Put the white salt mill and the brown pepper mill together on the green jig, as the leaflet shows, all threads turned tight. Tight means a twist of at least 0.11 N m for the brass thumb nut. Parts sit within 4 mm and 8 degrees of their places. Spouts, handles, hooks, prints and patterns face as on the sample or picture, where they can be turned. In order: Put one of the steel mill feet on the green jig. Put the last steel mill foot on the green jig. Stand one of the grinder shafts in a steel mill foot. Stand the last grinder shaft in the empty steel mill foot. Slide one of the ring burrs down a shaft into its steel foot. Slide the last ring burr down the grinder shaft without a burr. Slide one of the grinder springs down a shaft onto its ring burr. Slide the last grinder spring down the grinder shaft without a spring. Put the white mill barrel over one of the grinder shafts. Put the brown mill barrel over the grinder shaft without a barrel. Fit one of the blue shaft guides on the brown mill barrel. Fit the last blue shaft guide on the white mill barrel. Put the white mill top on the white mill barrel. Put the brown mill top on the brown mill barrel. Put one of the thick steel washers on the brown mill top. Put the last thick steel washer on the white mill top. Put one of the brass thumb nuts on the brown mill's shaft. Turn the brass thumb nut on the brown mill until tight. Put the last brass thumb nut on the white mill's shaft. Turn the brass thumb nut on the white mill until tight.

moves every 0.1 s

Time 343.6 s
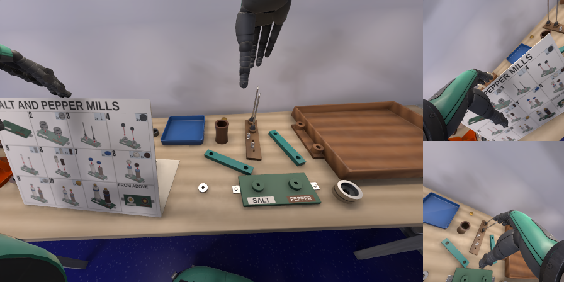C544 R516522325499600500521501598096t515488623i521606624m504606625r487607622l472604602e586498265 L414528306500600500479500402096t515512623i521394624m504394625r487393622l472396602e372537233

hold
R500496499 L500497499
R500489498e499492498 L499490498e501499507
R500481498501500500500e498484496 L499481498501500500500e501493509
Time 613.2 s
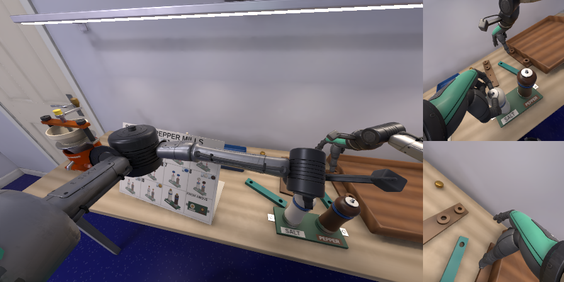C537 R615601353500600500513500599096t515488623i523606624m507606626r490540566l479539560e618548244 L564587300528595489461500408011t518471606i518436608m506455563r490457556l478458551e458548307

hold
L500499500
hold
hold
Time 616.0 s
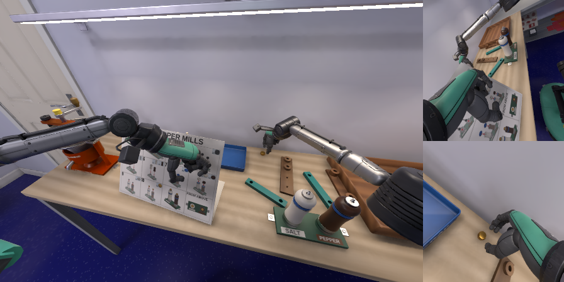C537 R567612382500600500514500599034t515523624i524571625m507571625r490540566l479539559e583553276 L482580311509599489403507476022t516479607i517428608m506456574r490460566l478461560e382539271

L448517507503518502500
L448517506504517502500
L449517506504517502500
L449517506503518502500
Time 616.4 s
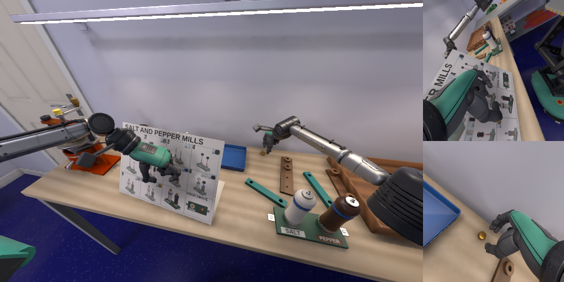C537 R567612382500600500514500599033t515523624i524571625m507571625r490540566l479539559e583553276 L463587313506600492400506498022t516479607i517428608m506456574r490460566l479461560e377535260

L449517506503518502500
L448517507503517502500
L448517507503517502500
L449517506503518502500
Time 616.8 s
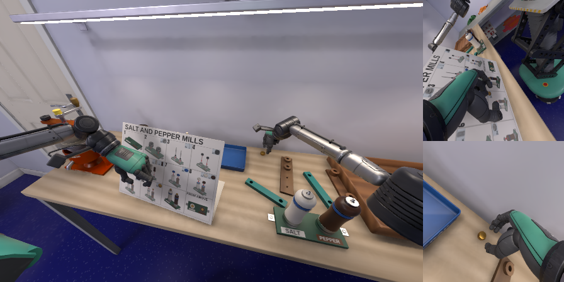C537 R567612382500600500514500599033t515523624i524571625m507571625r490540566l479539559e583553276 L438595317502600496404503526022t516479607i517428608m506456574r490460566l479461560e376534256

L451516505503517502500
L459513505503514502500
L470510504502510502500
L485506502501506501500
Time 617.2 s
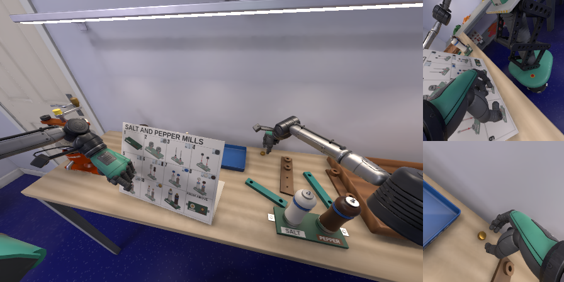C537 R567612382500600500514500599033t515523624i524571625m507571625r490540566l479539559e583553276 L422601319500600499410501543022t516479607i517428608m506456574r490460566l479461560e376534256

L496502501
L500500500
hold
R499501500
R494508502500499500500
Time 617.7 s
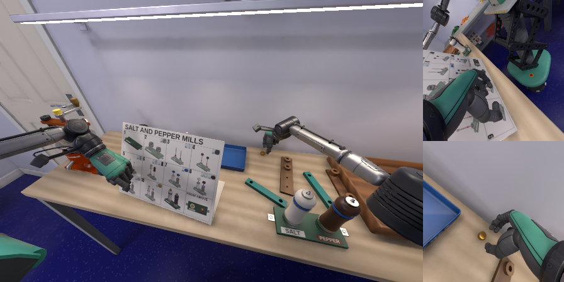C537 R567612382500600500514500599033t515523624i524571625m507571625r490540566l479539559e583554276 L422601319500600499410500544022t516479607i517428608m506456574r490460566l479461560e376535256

R490515504
R491517503
R495515501
R499508500
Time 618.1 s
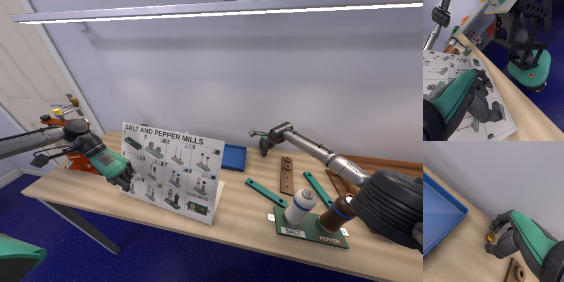C537 R564619383500600500514500599034t515523624i524571625m507571625r490540566l479539559e578556277 L422601319500600499410500544022t516479607i517428608m506456574r490460566l479461560e376534256

hold
R500500500
Rt500504500i500495500m500495500
hold
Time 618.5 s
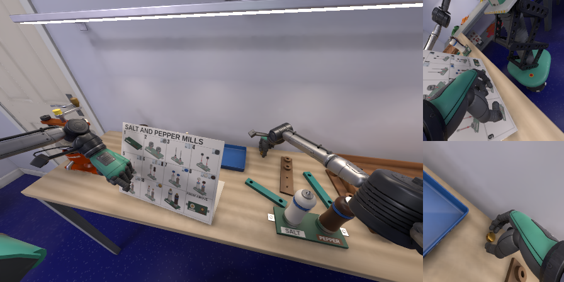C537 R564620384500600500514500599032t515524624i524570625m507570625r490540566l479539559e577556277 L422601319500600500410500544022t516479607i517428608m506456574r490460566l479461560e376535256

Rt500504500i500495500m500495500
Rt499504500i500495500m500495500
Ri500495500m500495500
Rt500504500i500495500m500495500
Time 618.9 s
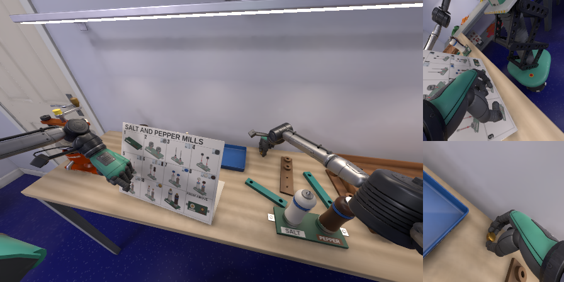C537 R564620384500600500514500599020t515528624i524563625m507563626r490540566l479539559e577556277 L422601319500600500410500544022t516479607i517428608m506456574r490460566l479461560e376535256

Rt500499500i500495500m500499500
Ri500495500
Rt500504499i500499499m500497499
Rt501512497i499497498m499494498r500501498l500501499
